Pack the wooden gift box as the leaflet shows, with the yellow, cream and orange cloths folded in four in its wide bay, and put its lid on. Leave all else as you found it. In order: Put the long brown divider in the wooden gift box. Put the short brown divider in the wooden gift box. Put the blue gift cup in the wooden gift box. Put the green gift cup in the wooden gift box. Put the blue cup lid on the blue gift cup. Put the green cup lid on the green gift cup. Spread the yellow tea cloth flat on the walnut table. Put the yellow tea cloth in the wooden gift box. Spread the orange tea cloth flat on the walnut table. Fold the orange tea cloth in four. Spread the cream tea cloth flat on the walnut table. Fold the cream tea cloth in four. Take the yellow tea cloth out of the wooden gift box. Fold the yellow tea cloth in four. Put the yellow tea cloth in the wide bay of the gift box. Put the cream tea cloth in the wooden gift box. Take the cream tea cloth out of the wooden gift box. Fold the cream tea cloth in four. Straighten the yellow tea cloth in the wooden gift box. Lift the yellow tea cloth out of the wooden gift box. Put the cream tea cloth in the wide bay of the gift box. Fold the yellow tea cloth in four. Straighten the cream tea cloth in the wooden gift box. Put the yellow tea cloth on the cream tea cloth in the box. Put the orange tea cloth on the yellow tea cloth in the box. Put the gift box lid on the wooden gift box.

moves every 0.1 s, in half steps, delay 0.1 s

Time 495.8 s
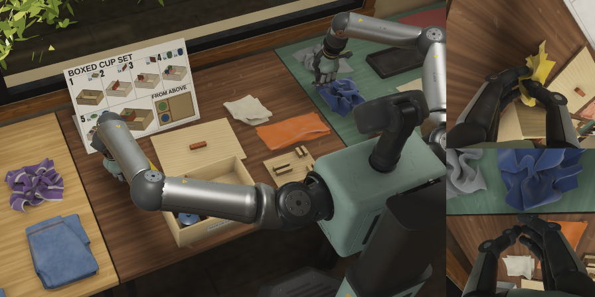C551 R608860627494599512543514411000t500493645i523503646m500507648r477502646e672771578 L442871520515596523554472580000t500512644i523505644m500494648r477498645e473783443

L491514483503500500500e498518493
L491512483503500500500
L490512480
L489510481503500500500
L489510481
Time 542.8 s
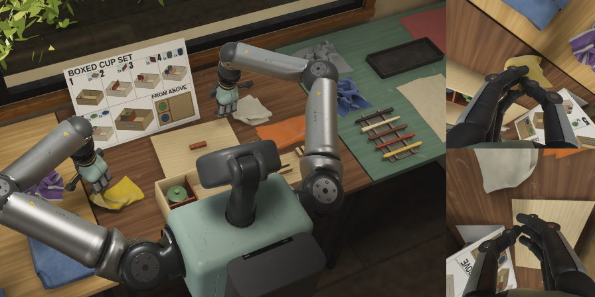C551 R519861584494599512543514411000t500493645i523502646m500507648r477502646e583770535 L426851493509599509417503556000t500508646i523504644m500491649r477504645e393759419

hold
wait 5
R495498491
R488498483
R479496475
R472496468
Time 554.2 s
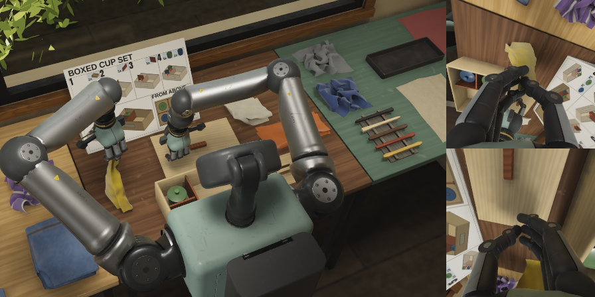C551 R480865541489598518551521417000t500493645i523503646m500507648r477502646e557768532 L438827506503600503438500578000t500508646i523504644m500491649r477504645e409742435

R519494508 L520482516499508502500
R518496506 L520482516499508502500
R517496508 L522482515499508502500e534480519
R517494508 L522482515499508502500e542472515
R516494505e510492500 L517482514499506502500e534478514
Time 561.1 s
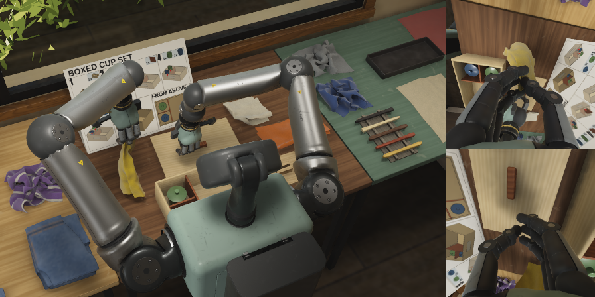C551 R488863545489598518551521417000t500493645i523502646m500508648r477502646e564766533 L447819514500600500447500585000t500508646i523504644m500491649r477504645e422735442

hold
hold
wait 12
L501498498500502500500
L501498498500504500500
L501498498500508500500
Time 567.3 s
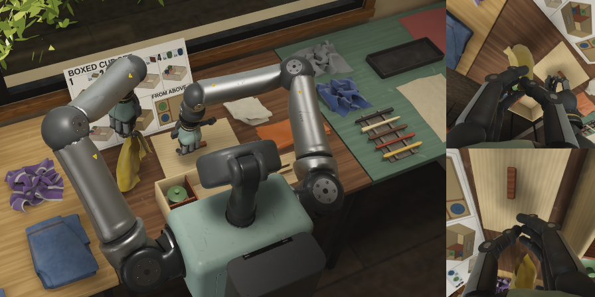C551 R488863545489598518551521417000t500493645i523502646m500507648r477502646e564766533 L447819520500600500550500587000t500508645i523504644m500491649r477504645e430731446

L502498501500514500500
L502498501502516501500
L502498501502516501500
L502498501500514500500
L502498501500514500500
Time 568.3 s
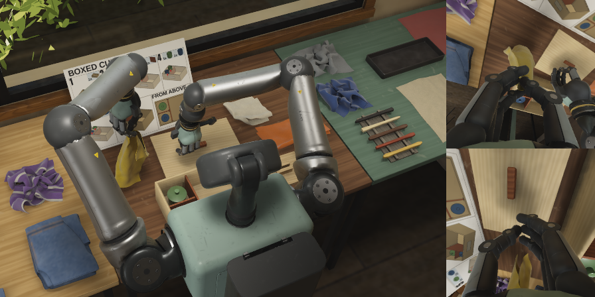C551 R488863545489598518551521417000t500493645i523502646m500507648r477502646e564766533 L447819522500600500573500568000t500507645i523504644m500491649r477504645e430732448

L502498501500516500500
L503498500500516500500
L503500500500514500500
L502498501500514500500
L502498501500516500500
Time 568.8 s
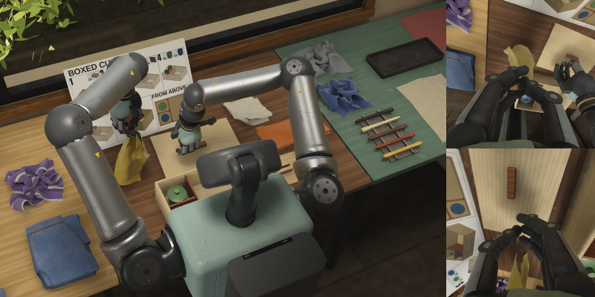C551 R488863545489598518551521417000t500493645i523502646m500507648r477502646e564766533 L448819523500600500582500558000t500507645i523504644m500491649r477504645e431732448

L502498501502516501500
L500498500502514501500
L500498500500512500500
L500498500500512500500e498508509
L502498501500510500500
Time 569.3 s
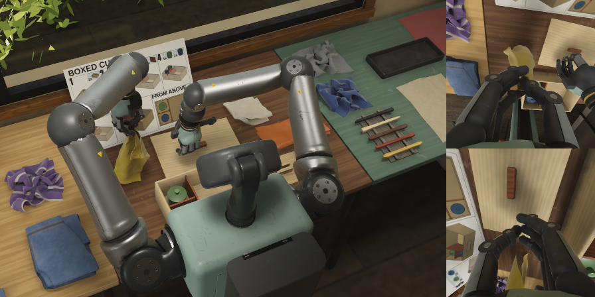C551 R488863545489598518551521417000t500493645i523502646m500507648r477502646e564766533 L448819524500600500589500545000t500507645i523504644m500491649r477504645e432732448

L500500500500508500500e495512509
L501500498500506500500
L501498498500504500500
hold
hold
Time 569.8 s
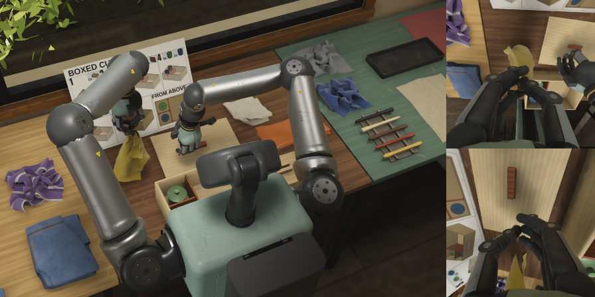C551 R488863545489598518551521417000t500493645i523502646m500507648r477502646e564767533 L448819524500600500591500540000t500507645i523504644m500491649r477504645e431733449

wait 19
Rm500497498
hold
hold
hold
Rm500496499
hold
hold
hold
hold
hold
hold
hold
hold
hold
L502500497500498500500
L504500498500494500500
L503498500500492500500
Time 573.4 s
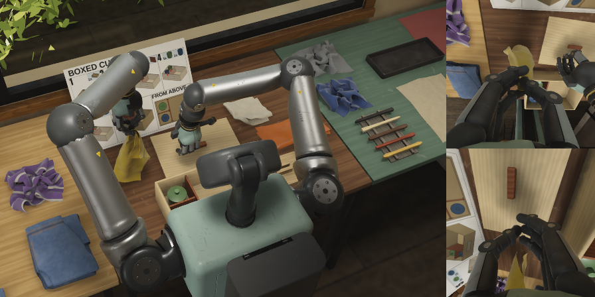C551 R488863545489598518551521417000t500493645i523502646m500508648r477502646e564767533 L448819524500600500591500542000t500507645i523504644m500491649r477504645e431733449

L504498501500490500500
L504498501500486500500
L504498501500484500500
L506500502500484500500
L506500502500484500500
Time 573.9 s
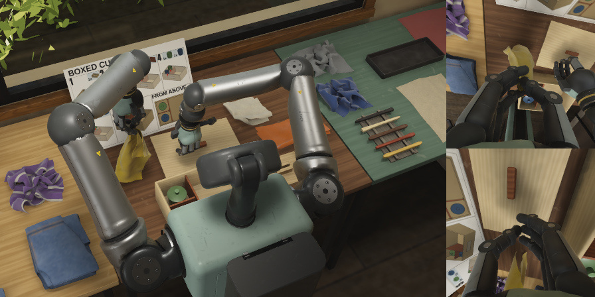C551 R488863545489598518551521417000t500493645i523502646m500508648r477502646e564767533 L449819525500600499584500554000t500507645i523504644m500491649r477504645e432734451

L506498502500484500500
L507498501500484500500
L507500501502484501500
L506500502502482501500
L506498502500482500500
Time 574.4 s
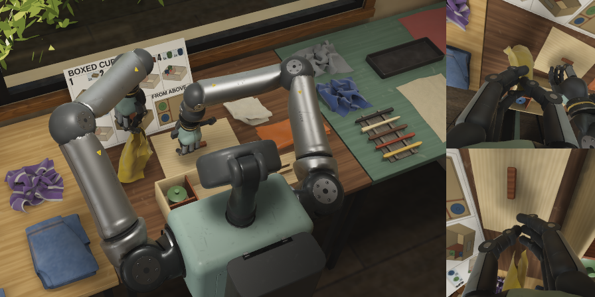C551 R488863545489598518551521417000t500493645i523502646m500508648r477502646e564767533 L450820526499600500574500567000t500507645i523504644m500491649r477504645e432735452

L506498502501484498500
L506500502501484498500
L507500501500484500500
L507500501500484500500
L506498502500484500500
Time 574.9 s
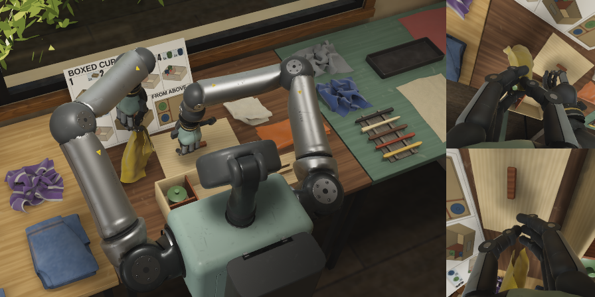C551 R488863545489598518551521417000t500493645i523502646m500508648r477502646e564767533 L452820527500600500564500576000t500507645i523504644m500491649r477504645e432736453

L506498502500482500500
L506498502500482500500
L504500501500484500500
L506500502500484500500
L506498502500484500500
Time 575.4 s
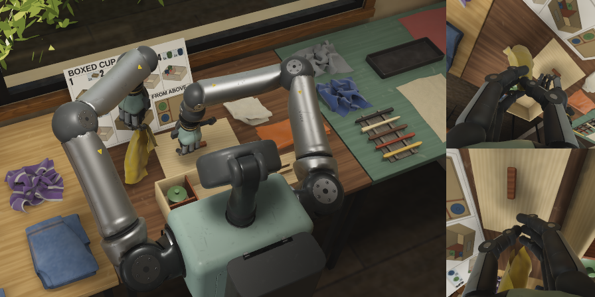C551 R488863545489598518551521417000t500493645i523502646m500508648r477502646e564767533 L453820529500600500550500587000t500507645i523504644m500491649r477504645e433738455

L507498501500484500500e511498506
L507500501500484500500
L506500502500482500500e512496504
L506500502500482500500
L504498501500484500500
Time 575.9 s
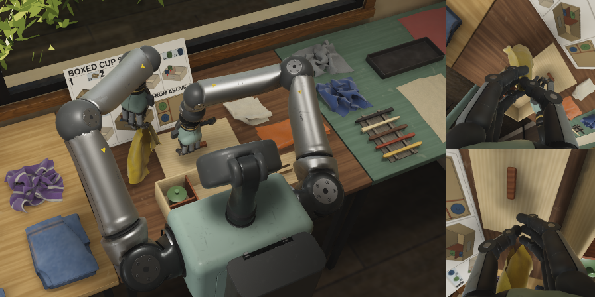C551 R488863545489598518551521417000t500493645i523502646m500508648r477502646e564766533 L455820530500600500535500594000t500507645i523504644m500491649r477504645e435737456

L504498501500484500500
L506498502500484500500
L507498501501484498500
L507500501500484500500
L506500502500482500500
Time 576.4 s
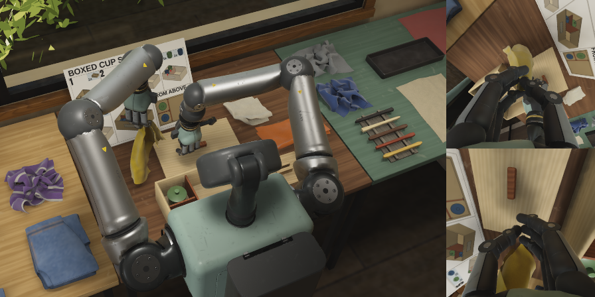C551 R488863545489598518551521417000t500493645i523502646m500508648r477502646e564766533 L456820531500600500520500598000t500507645i523504644m500491649r477504645e435738458

L506500502500482500500e511500506
L504498501500484500500
L507498501500484500500
L506498502500484500500e509502507
L506498502500484500500
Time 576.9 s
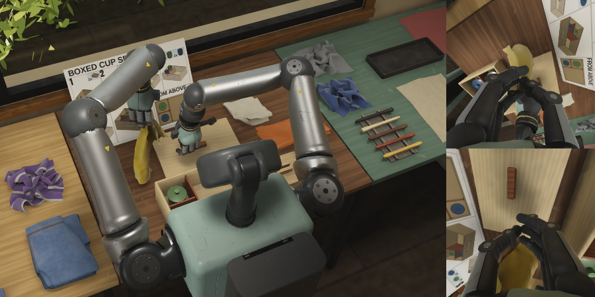C551 R488863545489598518551521417000t500493645i523502646m500508648r477502646e564766533 L458820532500600500504500600000t500507645i523504644m500491649r477504645e437738459

L506498502500482500500
L506500502500482500500
L506500502500484500500
L506500499500484500500
L506498499501484498500
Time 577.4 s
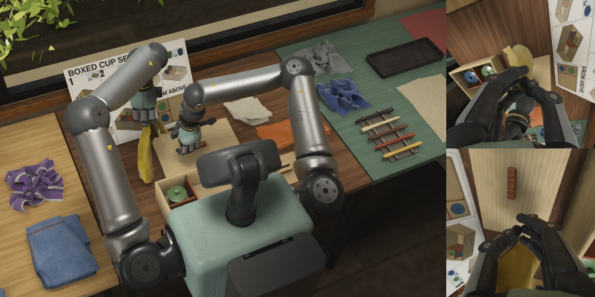C551 R488863545489598518551521417000t500493645i523502646m500508648r477502646e564766533 L459820533500600499489501599000t500507645i523504644m500491649r477504645e438739460

L506498502501484498500e510500503
R500498497 L506500502500484500500
L507498501500482500500e513498506
L506498502500482500500
L504500501500484500500
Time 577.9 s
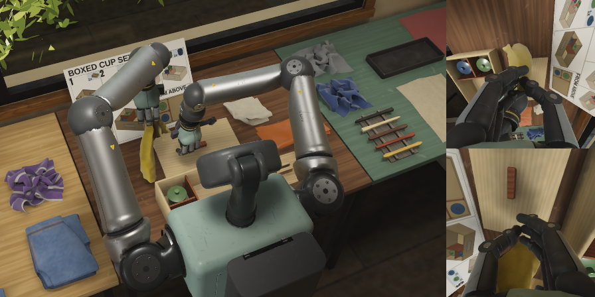C551 R488863545489598518551521417000t500493645i523502646m500508648r477502646e564766533 L461820534500600500473500596000t500507645i523504644m500491649r477504645e440738460

L504500501500484500500
L504498501500484500500
L507498501500484500500
L507500501502484501500e509500505
L504500501502486501500
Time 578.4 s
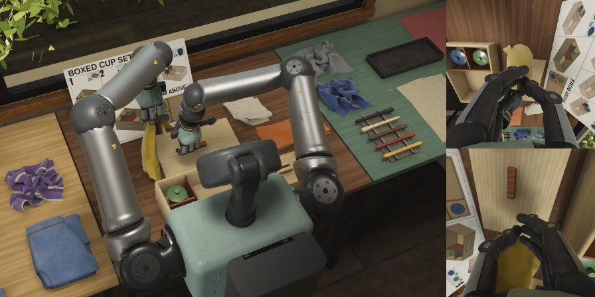C551 R488863545489598518551521417000t500493645i523502646m500508648r477502646e564766533 L462821535500600500457500590000t500507645i523504644m500491649r477504645e441739462

L503498500500488500500e510498503
L503498500500490500500
L501498498500494500500
hold
hold
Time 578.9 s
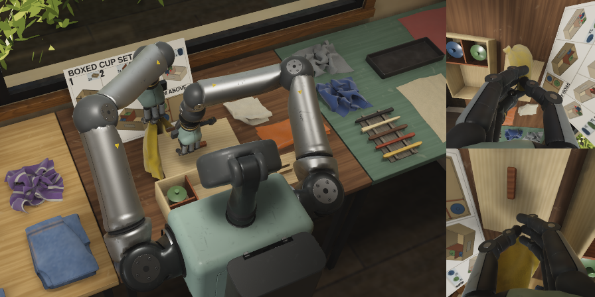C551 R488863545489598518551521417000t500493645i523502646m500508648r477502646e564766533 L463821536500600500450500587000t500507645i523504644m500491649r477504645e442738462

hold
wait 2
L500502497
R501498498 L497506495
R503498500 L492510494
L489510491
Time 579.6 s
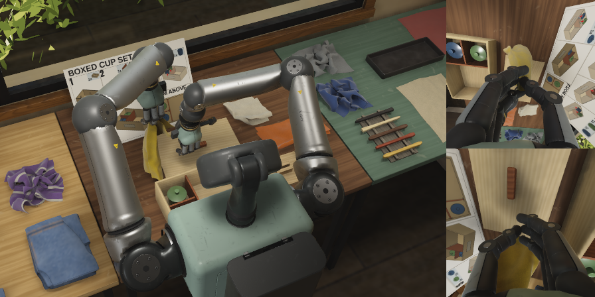C551 R488863545489598518551521417000t500493645i523502646m500508648r477502646e565766533 L462822535500600500451500587000t500507645i523504644m500491649r477504645e441739462

R503498500 L483512489
R504496501 L480514487
L480516487
R503498500m500497499 L479514488
R504498501 L477514487
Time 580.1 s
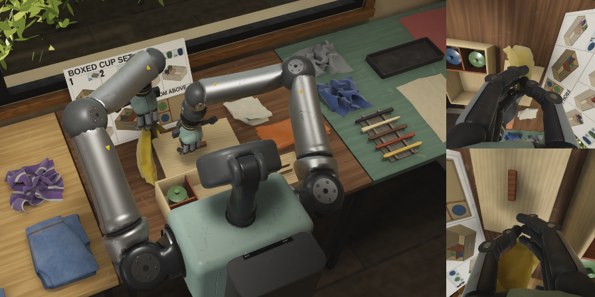C551 R489863545489598518551521417000t500493645i523502646m500508648r477502646e565766533 L457826533500600500451500587000t500507645i523504644m500491649r477504645e437740460

R504498501 L478514485
R504498501 L480514487501500498500
R504498501 L480512487
R503498502 L478514485
L478516485501500498500
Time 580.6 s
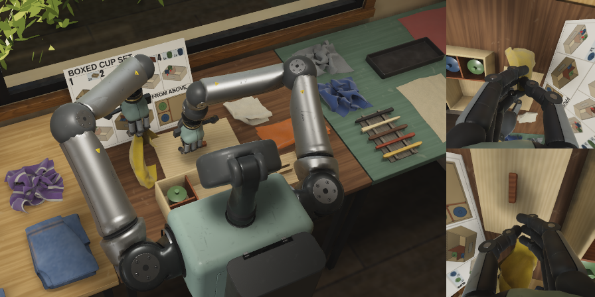C551 R490863546489598518551521417000t500493645i523502646m500508648r477502646e566766534 L451830530501600500451500587000t500507645i523504644m500491649r477504645e430742458

R504496501 L480516487
R504496501 L480516487501498498500
R504498501 L481516485502500497500
R504498501 L483516486502500497500
R504498501 L481518488502500497500
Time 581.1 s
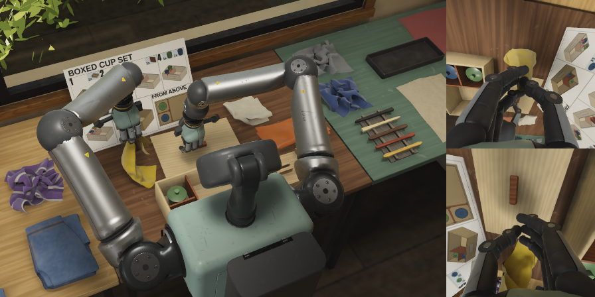C551 R491863547489598518551521417000t500493645i523502646m500508648r477502646e567766534 L446835527503600502450500587000t500507645i523504644m500491649r477504645e423744454

R504498501 L481518488
R504498501 L481516485502500497500
R504496501 L483518486
R504496501 L483518486502500497500
R504498501 L483518486502500497500e485508490
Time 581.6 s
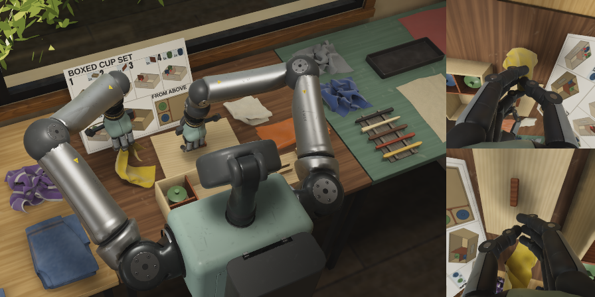C551 R492862548489598518551521417000t500493645i523502646m500508648r477502646e568766534 L440840524506600503451500587000t500507645i523504644m500491649r477504645e416747451

R504498501 L483518486
R504498501 L484518488502500497500
R504498501 L484518488
R504498501 L484518488502500497500
R504498501 L486520486502500497500e475526490
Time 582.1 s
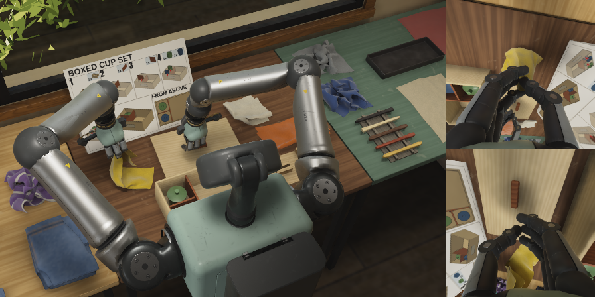C551 R493862548489598518551521417000t500493645i523502646m500508648r477502646e569766534 L435846521508600505450499587000t500507645i523504644m500491649r477504645e411750447

R504498501 L486520486e472534491
R504496501 L484520488504500498500
R506496502 L484520488
L486520486503498500500
R504498501m500496499 L487520487504498498500
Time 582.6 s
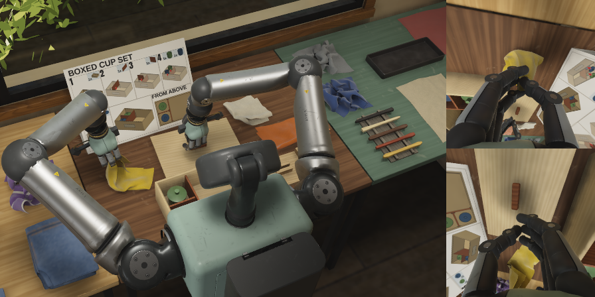C551 R494862549489598518551521417000t500493645i523502646m500508648r477502646e571766534 L431852517510599508450498587000t500507645i523504644m500491649r477504645e403757442

R506498502 L486520486502500497500
R506498502m500496498 L486520486502500497500
R504498501 L486520486
R504498501 L486520486503500500500e481524488
R504498501 L487520487504500498500e478532485
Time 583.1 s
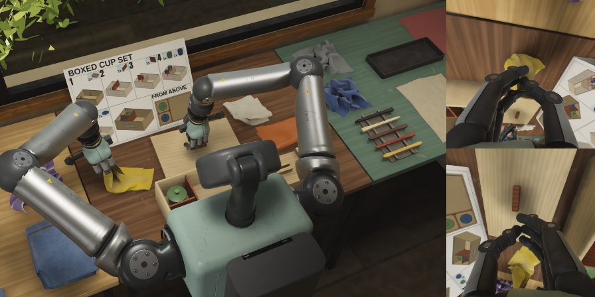C551 R495862550489598518551521417000t500493645i523502646m500507648r477502646e571766534 L426858514512599511450497586000t500507645i523504644m500491649r477504645e398762437

R504498501 L487522484e481530488
R504498501 L487520484504500498500
R506496502 L490518484
L488520483504500498500
R504498501 L490520484
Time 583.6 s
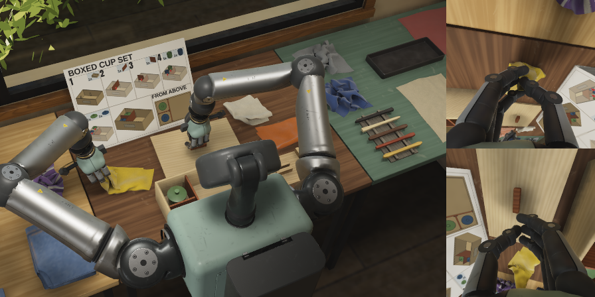C551 R495861551489598518551521417000t500493645i523502646m500507648r477502646e572766534 L423864510515598514450495586000t500507645i523504644m500491649r477504645e393768432

R506498502 L488520483502500497500
R506498502 L491520483502500497500
R506498502 L491520483504498498500e483532479
L490518484e485532480
R504498501 L489520481503500500500
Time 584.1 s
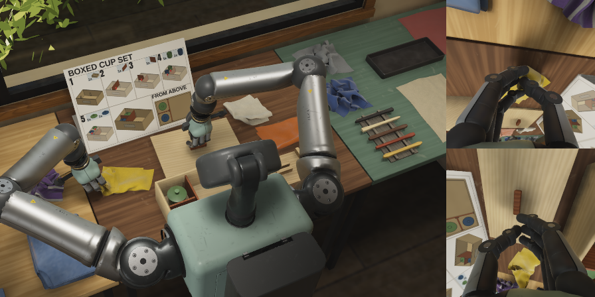C551 R496861551489598518551521417000t500493645i523502646m500507648r477502646e573766534 L419870506517597517449494586000t500507645i523504644m500491649r477504645e389774426

R506496502 L489518481503500500500
R507496501 L492518481504500498500
R506498499 L492518481
R504498501 L491516483
L494514485501498498500
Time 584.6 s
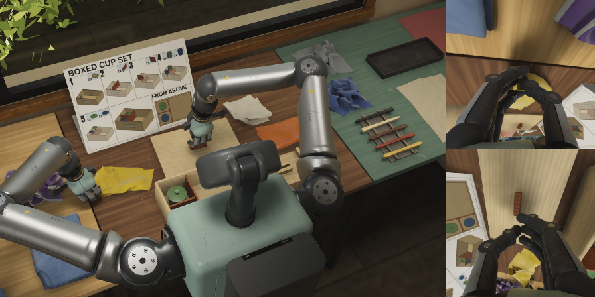C551 R497861552489598518551521417000t500493645i523502646m500507648r477502646e574766534 L416876501518597519449493586000t500507645i523504644m500491649r477504645e387778420

R504498501 L496510486503498500500
R504498501 L497508488
L497506490
Rm500497499 L498504493
hold
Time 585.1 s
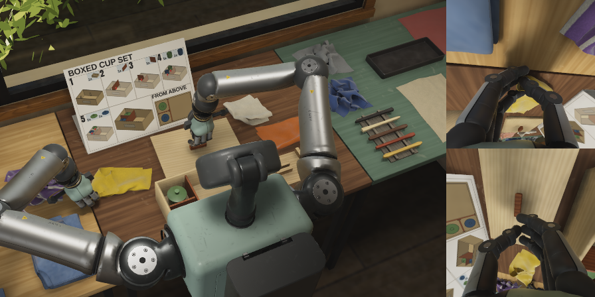C551 R498861552489598518551521417000t500493645i523502646m500507648r477502646e575766534 L415879499518596520448492585000t500507645i523504644m500491649r477504645e386780417

hold
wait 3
L504498501
hold
hold
hold
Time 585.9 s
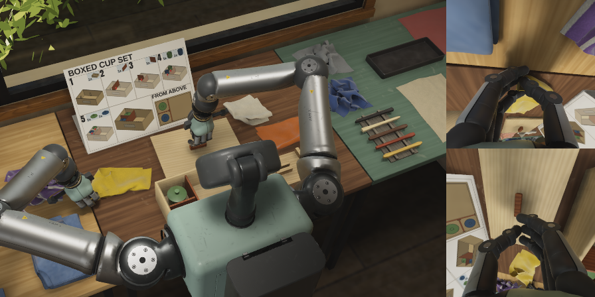C551 R498861552489598518551521417000t500493645i523502646m500508648r477502646e575766534 L415879499518596520448492585000t500507645i523504644m500490649r477504645e386780417

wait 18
L501496498
L503494500500498500500
L504490501500496500500
Rm500496499 L504490501499496502500
L503488502499496502500
L505486504499494502500
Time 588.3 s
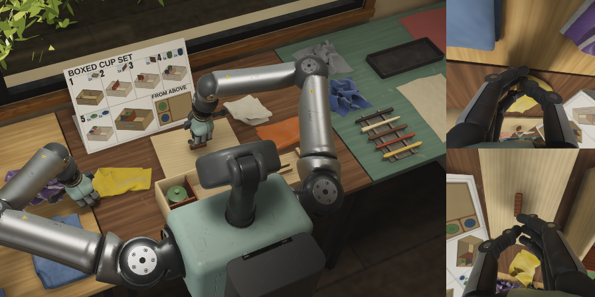C551 R498861552489598518551521417000t500493645i523502646m500508648r477502646e575766534 L415877499517597520446492584000t500507645i523504644m500490649r477504645e386779417

L505486504497492500500
L505486504496492502500
L505486504498494503500
L506486502499494502500
L506486502497492500500
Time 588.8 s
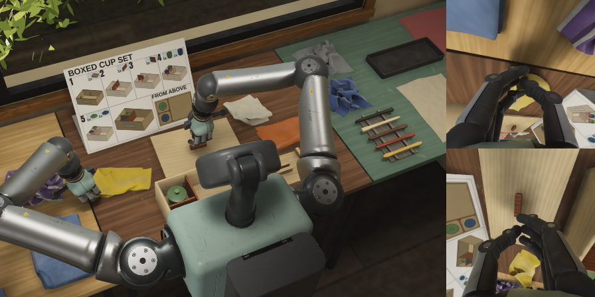C551 R498861552489598518551521417000t500493645i523502646m500507648r477502646e575766534 L416873500514597519440493580000t500507645i523504644m500490649r477504645e387777419

L505486504497492500500
L505486504499494502500
L505486504498494503500
L506486502496494502500
L505486504497492500500
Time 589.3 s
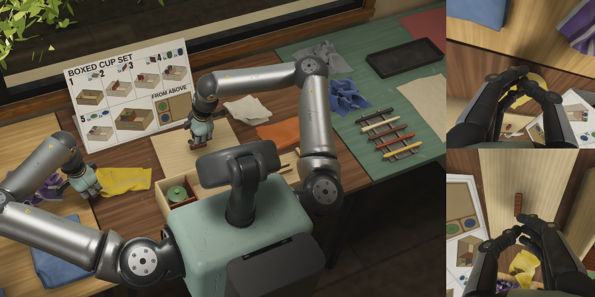C551 R498861552489598518551521417000t500493645i523502646m500507648r477502646e575766534 L417870502511598517435494576000t500507645i523504644m500490649r477504645e388775422

L503488502499492502500
L503490502499494502500
L504490501497494500500
L504490501497492500500e506488512
L503490502499492502500
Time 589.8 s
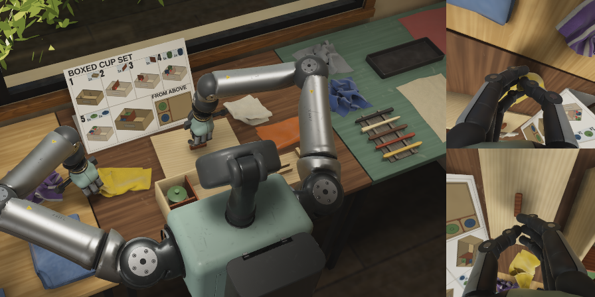C551 R498861552489598518551521417000t500493645i523502646m500507648r477502646e575766534 L417868502510598516431495572000t500507645i523504644m500490649r477504645e389774423

L503490502499494502500
L503492502499494502500
L502492501499492502500
L502494501497492500500
L502494501498492499500
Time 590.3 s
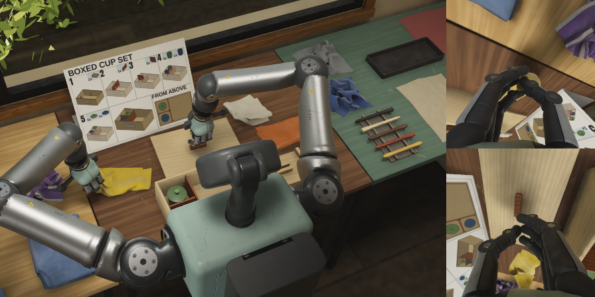C551 R498861552489598518551521417000t500493645i523502646m500507648r477502646e575766534 L418866503508599515425496566000t500507645i523504644m500490649r477504645e390772425

L502496501500492500500
L502496501499494502500
L503494500497494500500
L502494501498492499500
L502494501500492500500
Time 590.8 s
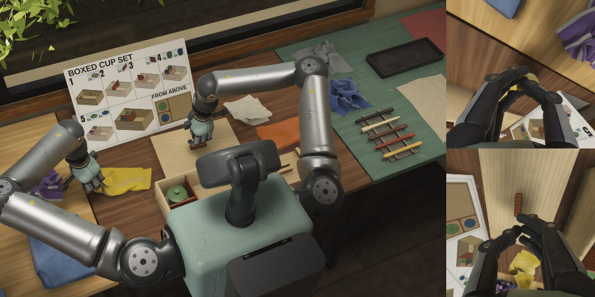C551 R498861552489598518551521417000t500493645i523502646m500507648r477502646e575766534 L417865504507599514421497561000t500507645i523504644m500490649r477504645e390772426

L503496500499492502500
L504496501497492500500
L503494502498494499500
L502494501500494500500
L502494501499492502500
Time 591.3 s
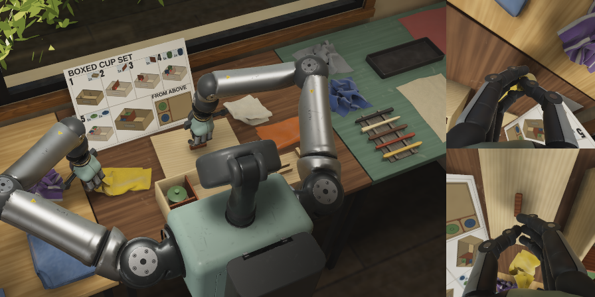C551 R498861552489598518551521417000t500493645i523502646m500507648r477502646e575766534 L418864505506599513417497555000t500507645i523504644m500490649r477504645e391771427

L502496501497492500500
L502496501498494499500
L502496501500494500500
L502494501499492502500
L503494500497492500500
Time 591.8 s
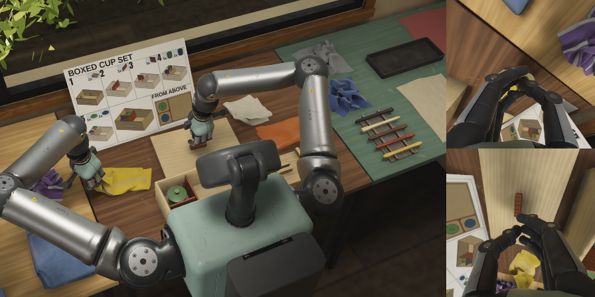C551 R498861552489598518551521417000t500493645i523502646m500507648r477502646e575766534 L418864505505599512414498550000t500507645i523504644m500490649r477504645e391771429

L502494501498492499500
L502496501500492500500
L502496501499494502500
hold
L503496500500498500500
